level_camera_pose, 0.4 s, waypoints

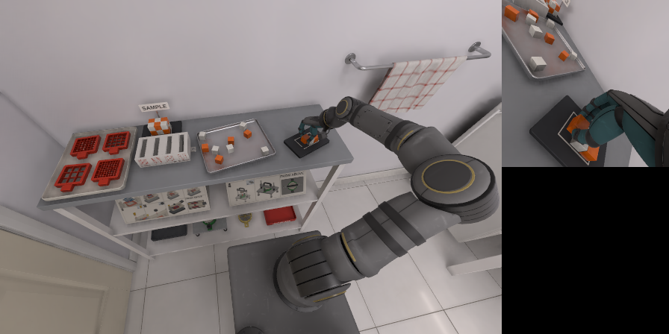R 209 538 536, -1 100 0, -56 -1 83, 19, tips 13 23 104, 18 55 105, 3 55 105. Base. Camera 596, 0 81 59, 100 0 0
R552635384499600500444499583019t500500500i500500500m500500500 B500500500

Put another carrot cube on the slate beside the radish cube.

R553640384499600501444499583005t501513496i499493497m501495499
